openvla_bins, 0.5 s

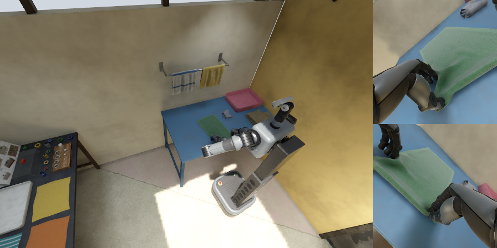R 516 134 1828, -4 65 76, -55 -65 53, 0, tips 15 39 124, 24 49 125, 6 50 126, -13 47 121. L 318 190 1774, -8 59 81, 43 75 -50, 49, tips 17 -12 123, 26 -78 124, 6 -76 125, -15 -75 121. Base. Camera 1469, 5 -66 -75

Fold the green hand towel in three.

128 128 128 128 128 128 0 128 128 128 128 128 128 128 128 128 128 128 128 131 135 121 133 123 126 37 128 114 126 127 136 127 128 134 127 129 133 128 128 128 128
